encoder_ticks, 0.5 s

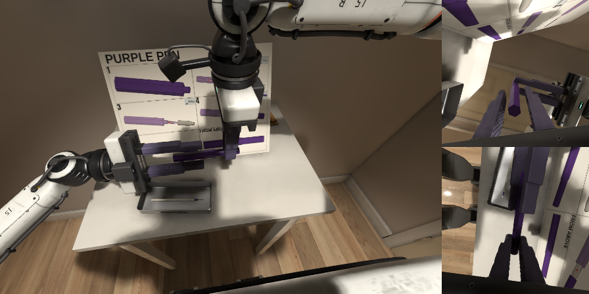R joints 109 26 -92 108 -72 91 -7, 380 -62 136, 0 0 -100, 100 0 0, 14. L joints 22 45 -35 114 -49 49 -141, 379 8 131, 0 -100 0, 41 0 91, 36. Torso joints 327. Base. Head -8 50. Camera 146 -11 432, 64 -9 -77, -14 -99 0
3291,2338,1000,3281,1232,3078,1965,14,2295,2563,1645,3340,1486,2606,440,36,327,0,0,2048,1957,2618

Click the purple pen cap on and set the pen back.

3286,2461,980,3353,1213,3077,1911,9,2257,2610,1704,3324,1547,2664,398,36,328,0,0,2048,1957,2617
